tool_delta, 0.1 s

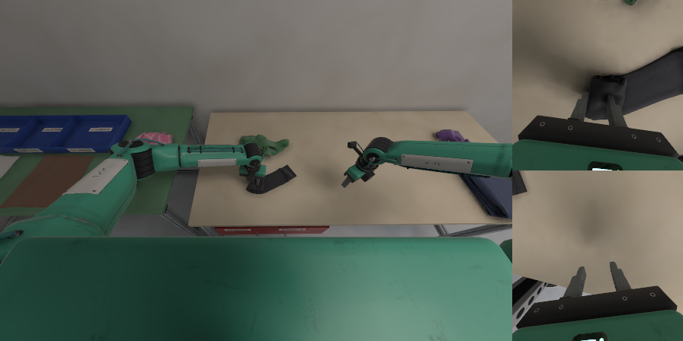R 401 647 355, 0 100 0, 87 0 50, 47. L -15 721 397, 0 100 0, 98 -1 -18, 34. Base. Head 0 57. Camera 1547, 0 84 54, 100 0 0

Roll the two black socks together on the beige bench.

R500500500 L499502502500500500492 B500500500 E500500
